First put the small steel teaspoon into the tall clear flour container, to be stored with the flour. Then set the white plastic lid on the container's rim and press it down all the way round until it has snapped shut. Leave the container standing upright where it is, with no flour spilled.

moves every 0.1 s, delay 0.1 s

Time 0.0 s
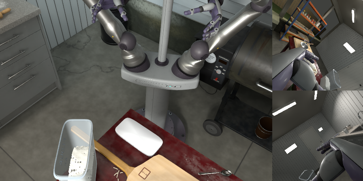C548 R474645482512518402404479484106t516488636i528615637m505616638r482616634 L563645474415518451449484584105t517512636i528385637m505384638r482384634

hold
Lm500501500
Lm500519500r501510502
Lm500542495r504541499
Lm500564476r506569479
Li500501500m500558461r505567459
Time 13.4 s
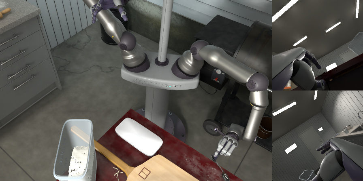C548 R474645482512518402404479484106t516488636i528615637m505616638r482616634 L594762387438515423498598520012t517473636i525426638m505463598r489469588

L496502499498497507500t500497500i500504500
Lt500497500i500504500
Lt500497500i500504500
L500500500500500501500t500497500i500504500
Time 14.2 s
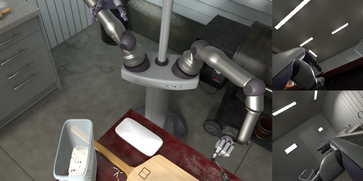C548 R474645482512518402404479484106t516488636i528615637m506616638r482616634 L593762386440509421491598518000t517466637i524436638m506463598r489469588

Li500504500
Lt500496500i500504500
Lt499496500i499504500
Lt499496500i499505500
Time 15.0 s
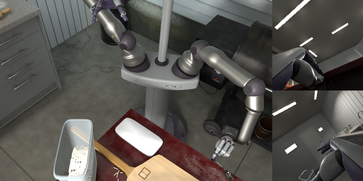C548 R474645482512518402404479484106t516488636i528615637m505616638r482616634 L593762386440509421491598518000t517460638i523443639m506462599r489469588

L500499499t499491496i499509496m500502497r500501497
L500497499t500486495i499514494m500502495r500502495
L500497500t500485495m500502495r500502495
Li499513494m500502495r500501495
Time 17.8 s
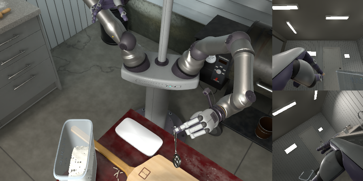C548 R474645482512518402404479484106t516488636i528615637m505616638r482616634 L537683372412540473512571569000t516458636i523446638m506466587r489472571

L470470501509501502500
L470470501508500502500
L470471501508500502500t502485495m500501496
L470473502508500502500
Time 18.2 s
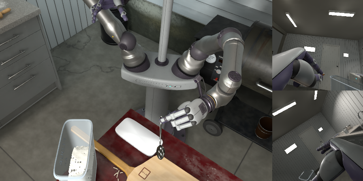C548 R474645482512518402404479484106t516488636i528615637m506616638r482616634 L524670372411540480511562577000t516458636i523446638m505466584r489472571

L470475502507499503500
L469476503507499503500m500501496
L470478503506499503500
L470479503506498504500
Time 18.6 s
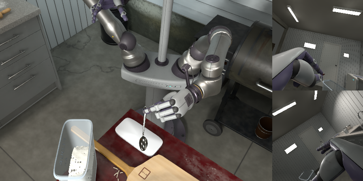C548 R474645482512518402404479484106t516488636i528615637m505616638r482616634 L511659374409538484508555583000t516458636i523446638m506467581r489472571

L468482503507498504500
L468483504506499504500
L468486504506498504500
L467488504507498505500
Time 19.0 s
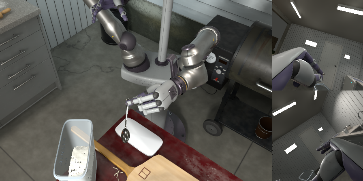C548 R474645482512518402404479484106t516488636i528615637m505616638r482616634 L497651375407534485503547588000t516458636i523446638m505467581r489472571

L466490504507498505500
L465496503507498505500
L463500504507498506500
L461507503508498505500
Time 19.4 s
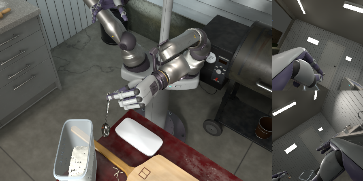C548 R474645482512518402404479484106t516488636i528615637m505616638r482616634 L482649376405528487498537593000t516458636i523446638m506467581r489472571

L461511503508499505500
L464514503507499505500
L473512502506499504500
L483508502504499503500t504485495
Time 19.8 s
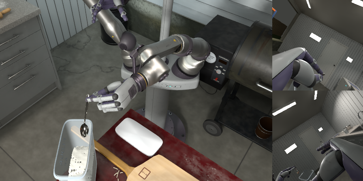C548 R474645482512518402404479484106t516488636i528615637m506616638r482616634 L467653378403523489495526596000t516458636i523446638m506467581r489472571

L492504500
hold
hold
hold
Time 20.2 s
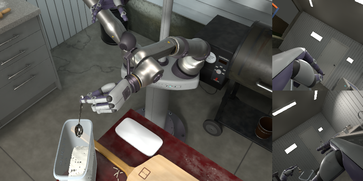C548 R474645482512518402404479484106t516488636i528615637m506616638r482616634 L465654378403522488494525597000t516458636i523446638m506467581r489472571

hold
L499510499505500500500
L496520497510500500500
L495529495514499500500
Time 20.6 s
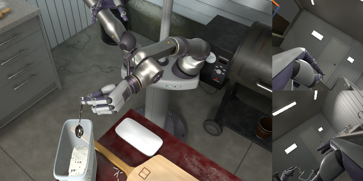C548 R474645482512518402404479484106t516488636i528615637m505616638r482616634 L464659377403523490494518598000t516458636i523446638m506467581r489472571

L494536495517498499500
L495539495518497499500
L496538495518496499500
L498534496516495499500
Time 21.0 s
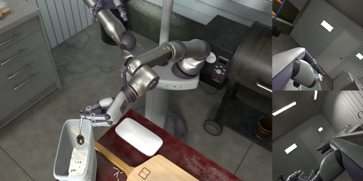C548 R475645482512518402404479484106t516488636i528615637m506616638r482616634 L462675375404525492490491599000t516458636i523446638m505467581r489472571

L499530497514496499500
L500522498511497499500
L500518498508497499500
L500513499505497499500
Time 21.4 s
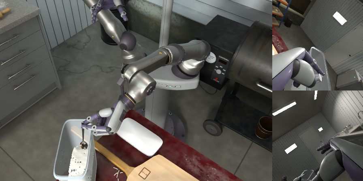C548 R474645482512518402404479484106t516488636i528615637m506616638r482616634 L461685374404527492485474595000t516458636i523446638m506467581r489472571

L500511499504498499500
L500506499503499500500
hold
hold
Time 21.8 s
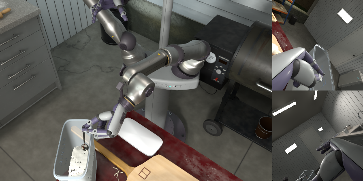C548 R474645482512518402404479484106t516488636i528615637m505616638r482616634 L461688373404528491483470594000t516458636i523446638m505467581r489472571

hold
Rt500499500i500502499
Rt500492497i501511495m500506497r500503499
Rt500482491i502521487m500512492r499509495
Rt501476484i503524482m500520486r498519487
Rt501479483i502518482m500519484r497527479
